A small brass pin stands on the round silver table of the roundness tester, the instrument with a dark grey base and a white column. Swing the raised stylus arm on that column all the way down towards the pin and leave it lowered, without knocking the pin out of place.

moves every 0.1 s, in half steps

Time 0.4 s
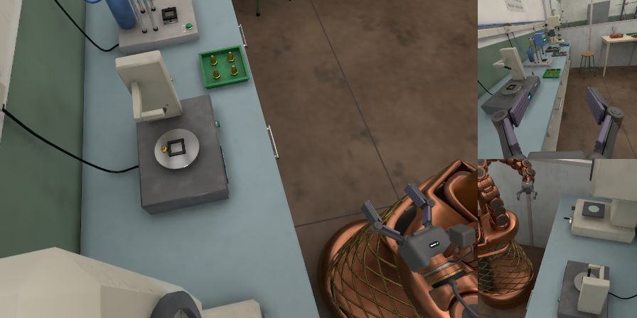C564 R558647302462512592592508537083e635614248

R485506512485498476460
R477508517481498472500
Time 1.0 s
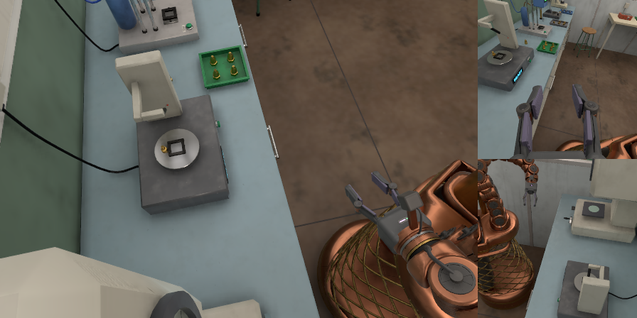C564 R548650309467542584589484543047e624601266

R441514543488484467500
R428516550492480469500
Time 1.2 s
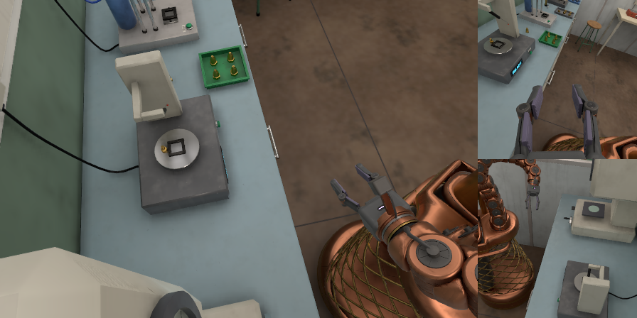C564 R542651314468550581584476548047e617599274

R420518557495476470500
R412520560500472475500
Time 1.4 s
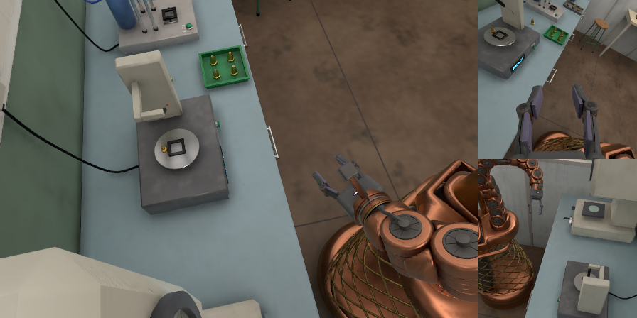C564 R533653320467555577577468556047e610599281

R409520561503470481500
R408518562507468486500
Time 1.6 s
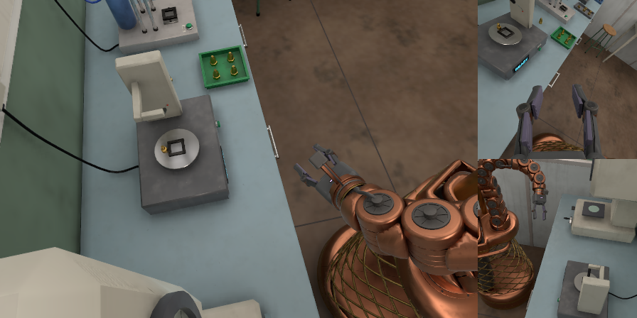C564 R523655327463556574568462563047e603600287

R405520560510468489500
R406520559511466492500
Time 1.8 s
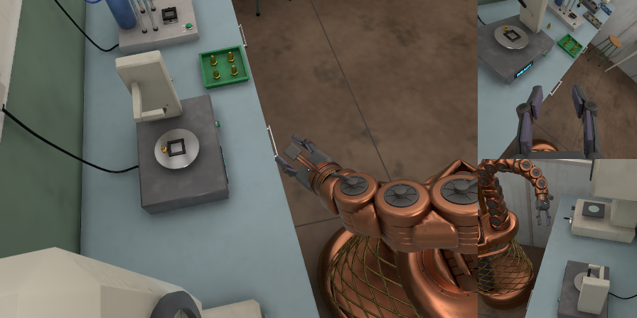C564 R513657334458556572560457568047e597602292

R406520559512466495500
R407520560514464499500
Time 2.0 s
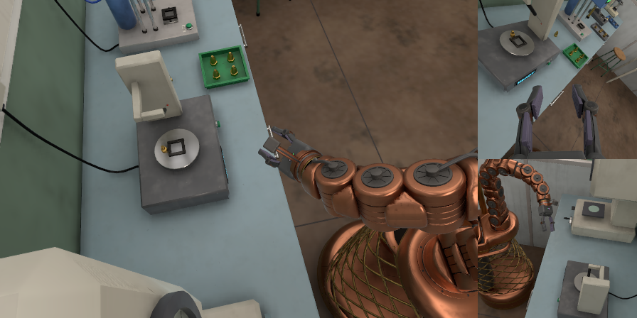C564 R503659340452554569551453572047e591604296

R404520558515464501500
R407518557514464503500e453528543
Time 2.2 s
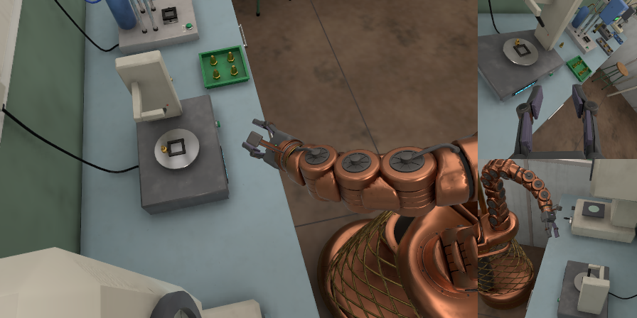C564 R494661347444551565542449575047e586606300

R403522555514464503500e447530544
R405520556516462504500e444530543
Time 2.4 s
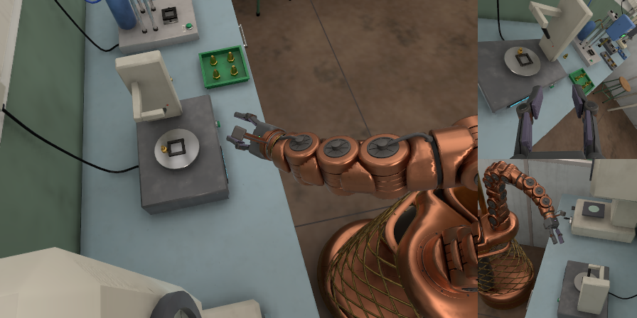C564 R483663353436547561533446577047e580609305

R402524552516462504500e439534542
R403526551516462504500e436538548
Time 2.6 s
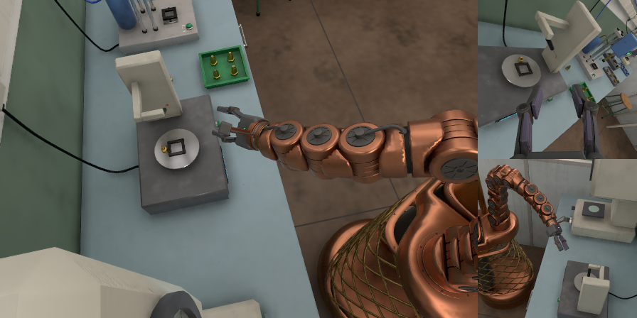C564 R473666359428543555524441578047e574613310

R402526548516460504500e435544558
R403526546515460501500e439550569
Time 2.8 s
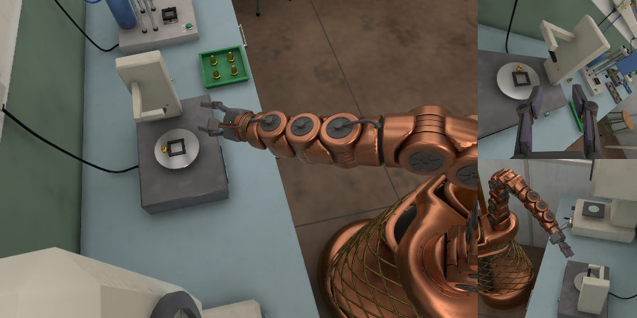C564 R463669365421540547514437577047e567617315

R404530544516460499500e438558578
R408522546517462498500e436556570
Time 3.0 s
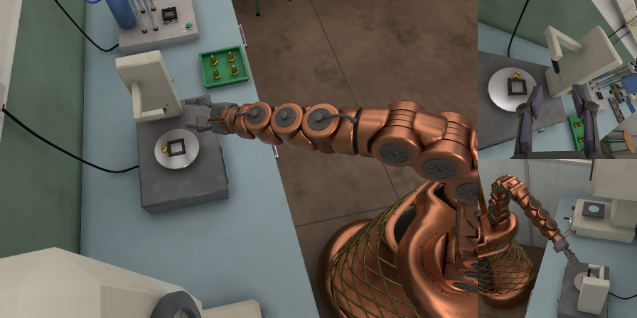C564 R454672370416538539503433574047e559623322

R416524539516464495500e435554558
R423522525513468493500e440552550
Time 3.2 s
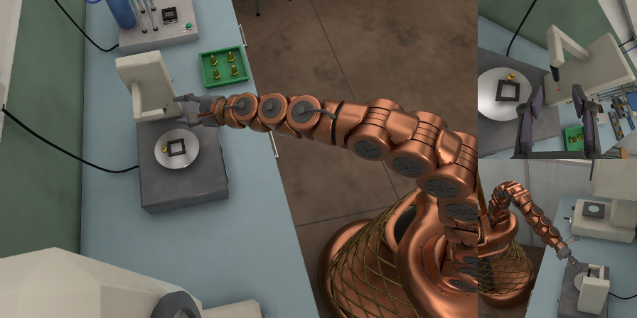C564 R446675375413539531493429570047e552628327

R429520515512472490500
R440520507508480493500
